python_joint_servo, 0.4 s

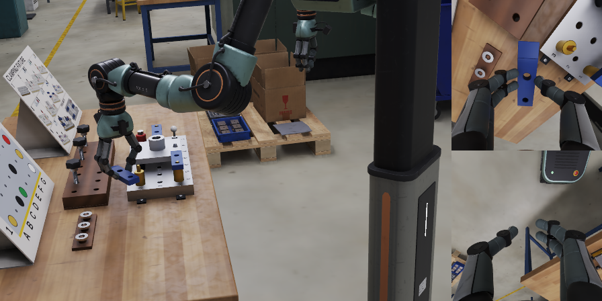R joints -8 40 116 40 -102 -78, 371 -369 164, 0 0 -100, -8 100 0, 28, tips 0 -23 145, 12 22 146, -12 22 146. L joints 5 27 90 26 -94 76, 442 396 83, 0 0 -100, -24 -97 0, 24, tips 0 21 144, 12 -21 146, -12 -21 146. Torso joints 943. Base. Camera -669 1374 692, 58 -73 -37, -80 -60 -6
right.servo_j([-0.145, 0.692, 2.028, 0.705, -1.781, -1.355])
right.gripper.move(0.028)
right.move_thumb(0.000, -0.023, 0.145)
right.move_index(0.012, 0.022, 0.146)
right.move_middle(-0.012, 0.022, 0.146)
left.servo_j([0.079, 0.463, 1.569, 0.462, -1.643, 1.324])
left.gripper.move(0.024)
left.move_thumb(0.000, 0.021, 0.144)
left.move_index(0.012, -0.021, 0.146)
left.move_middle(-0.012, -0.021, 0.146)
torso.move(0.943)
base.move(0.000, 0.000, 0.000)

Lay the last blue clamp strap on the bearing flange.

right.servo_j([-0.148, 0.695, 2.032, 0.707, -1.779, -1.352])
right.move_middle(-0.012, 0.023, 0.146)
left.servo_j([0.227, 0.176, 1.507, 0.174, -1.730, 0.878])
left.gripper.move(0.010)
left.move_thumb(0.000, 0.000, 0.135)
left.move_index(0.012, -0.003, 0.140)
left.move_middle(-0.012, -0.003, 0.140)
